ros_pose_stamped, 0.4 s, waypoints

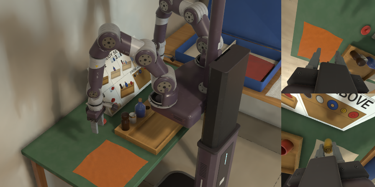R 391 -219 889, 0 0 -100, 57 -82 0, 29. L 289 387 982, 0 0 -100, 30 -95 0, 48. Base. Camera -749 1337 2293, 49 -61 -62, -78 -63 -1
right_pose: {position: {x: 0.3915, y: -0.2185, z: 0.8894}, orientation: {x: 0.955, y: 0.296, z: -0.001, w: 0.002}}
right_gripper: {position: 0.0285}
left_pose: {position: {x: 0.2886, y: 0.3868, z: 0.9824}, orientation: {x: -0.988, y: -0.153, z: 0.002, w: 0.001}}
left_gripper: {position: 0.0482}
base: {forward: 0.0000, left: 0.0000, turn_left: 0.000}

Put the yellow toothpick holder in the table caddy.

right_pose: {position: {x: 0.3286, y: -0.0780, z: 0.9484}, orientation: {x: 0.892, y: 0.453, z: -0.002, w: 0.000}}
right_gripper: {position: 0.0188}
left_pose: {position: {x: 0.2883, y: 0.3877, z: 0.9821}, orientation: {x: -0.988, y: -0.154, z: 0.002, w: 0.001}}
